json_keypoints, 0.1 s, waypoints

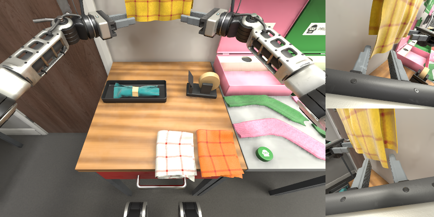R 690 -87 1048, 56 83 -3, 83 -56 0, 37. L 686 122 1042, 56 -83 -4, -83 -56 0, 36. Base. Head 0 52. Camera 115 0 1251, 62 0 -79, 0 -100 0
{"right": {"points": [623.2, -187.0, 1052.3, 666.5, -71.6, 1048.5, 713.4, -103.1, 1048.3]}, "left": {"points": [618.5, 221.0, 1046.8, 663.1, 106.3, 1042.0, 709.2, 137.8, 1042.0]}, "base": [0.0, 0.0, 0.000], "head": [0.000, 0.908]}

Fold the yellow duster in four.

{"right": {"points": [622.3, -187.5, 1052.2, 670.7, -75.5, 1048.4, 707.5, -100.2, 1048.3]}, "left": {"points": [618.5, 220.9, 1046.7, 667.1, 108.9, 1041.9, 705.1, 134.9, 1041.9]}, "base": [0.1, 0.0, 0.000], "head": [0.000, 0.914]}
